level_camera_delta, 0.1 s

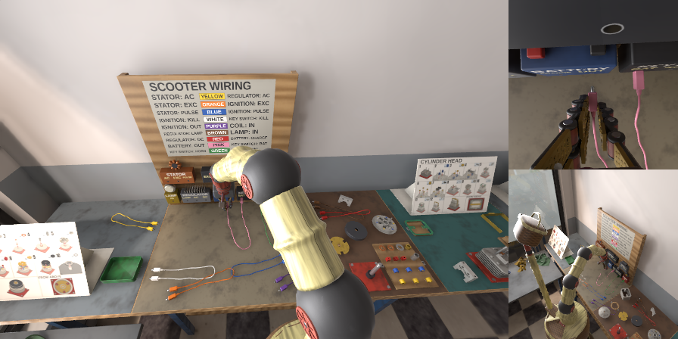R -129 769 627, -1 98 22, 100 0 5, 11. Base. Camera 863, 0 65 76, 100 0 0

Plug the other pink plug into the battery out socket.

R500500504500499500489 B500500500
